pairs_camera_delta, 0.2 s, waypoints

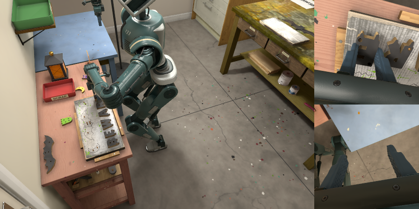R -411 -600 1605, -1 67 74, -19 -73 65, 70. L -357 -51 1350, -1 66 75, 37 70 -61, 29. Base. Camera 1027, 1 -67 -74

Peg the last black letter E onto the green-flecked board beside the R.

R: position x=+0 y=+0 z=+0 | L: position x=-2 y=+2 z=+0 grip=-29 | base forward=+0 left=+0 turn_left=+0.0
